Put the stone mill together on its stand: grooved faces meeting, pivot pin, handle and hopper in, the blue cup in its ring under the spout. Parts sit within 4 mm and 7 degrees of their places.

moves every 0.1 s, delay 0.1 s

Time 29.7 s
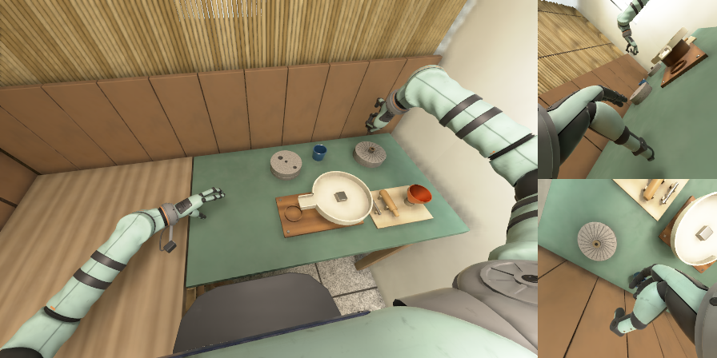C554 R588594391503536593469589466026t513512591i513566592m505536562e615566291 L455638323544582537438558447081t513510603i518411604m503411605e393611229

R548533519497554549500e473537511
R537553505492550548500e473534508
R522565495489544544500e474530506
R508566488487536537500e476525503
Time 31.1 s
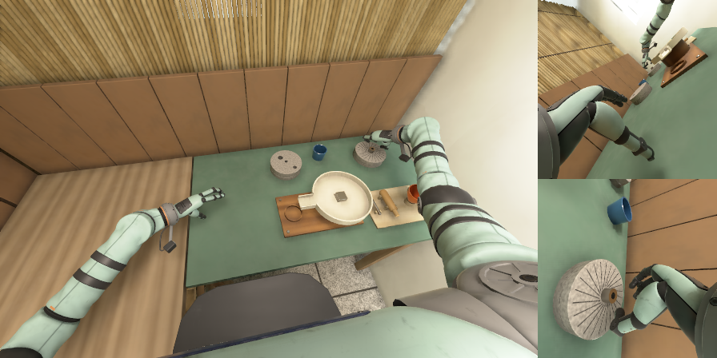C554 R609637394527588539418500557026t513512591i513566592m505536562e594591297 L455638323544582537438558447081t513510603i518411604m503411605e393611228

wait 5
R499502498
R499508498
R499513499
R499515499
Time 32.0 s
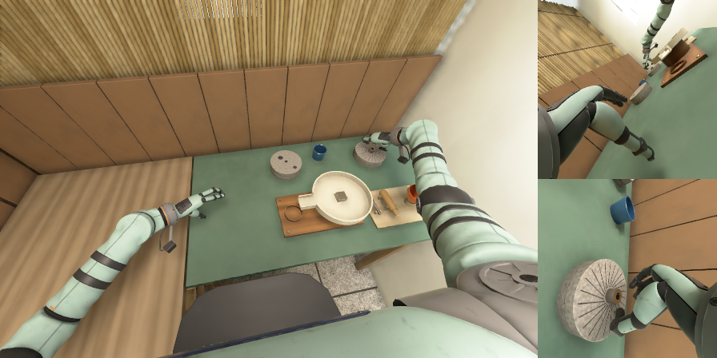C554 R609640394527588539418500557026t513512591i513566592m505536562e594591298 L455638323544582537438558447081t513510603i518411604m503411605e393611229

R500511499
R500506499
hold
hold
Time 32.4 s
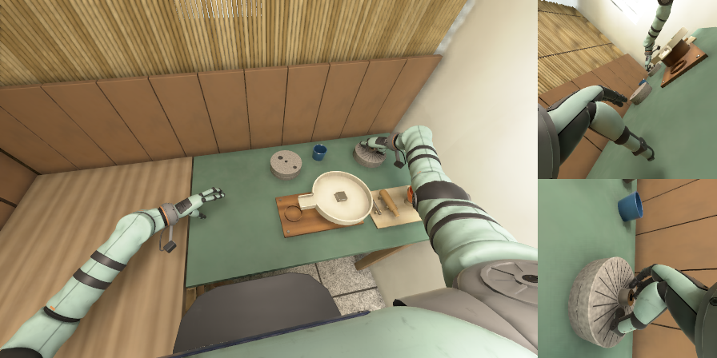C554 R609645394527588539418500557026t513512591i513566592m505536562e592590300 L455638323544582537438558447081t513510603i518411604m503411605e393611228

hold
Rt501505500i501495500
hold
Ri501495500
Ri500495500
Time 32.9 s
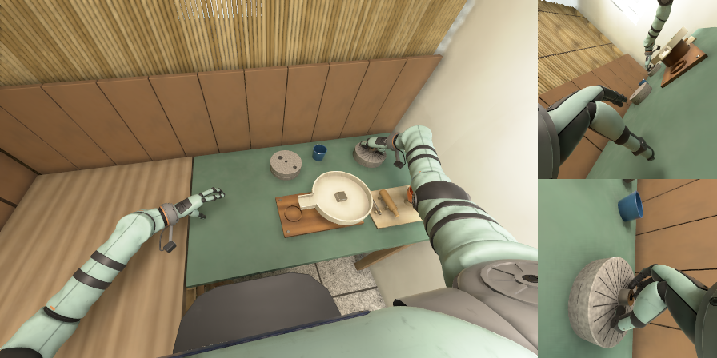C554 R609645394527588539418500557020t514516591i514562592m505536562e592590300 L455638323544582537438558447081t513510603i518411604m503411605e393611228

Ri501495500
Rt500501500i501495500
Rt500503500i501495500
Rt500504500i500495500
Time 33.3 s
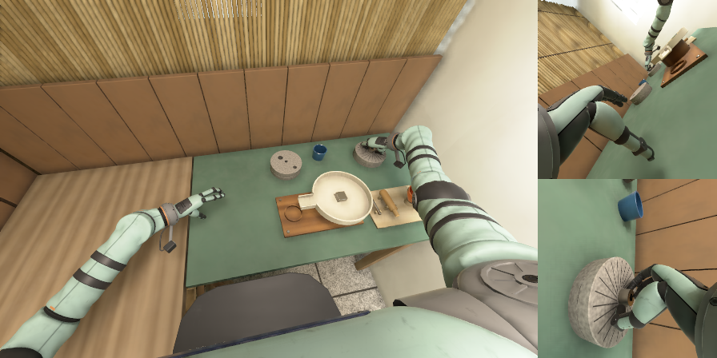C554 R609645394527588539418500557015t514518591i515556592m505536562e592590300 L455638323544582537438558447081t513510603i518411604m503411605e393611229

Rt500504500i500495500
Rt501504500i500499500
R500499498t500501499i500499499
Rt500506497i501492496m500500499
Rt501513494i503485492m500500497
